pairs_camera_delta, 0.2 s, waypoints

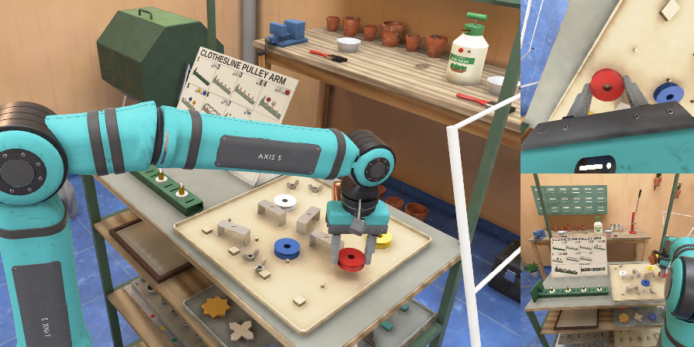R 182 167 969, -2 87 49, -100 -1 -3, 55. Camera 667, 2 -87 -49

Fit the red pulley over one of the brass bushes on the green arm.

position x=-30 y=-29 z=+13 rotation rx=+0.0 ry=+2.2 rz=+1.3 grip=-11
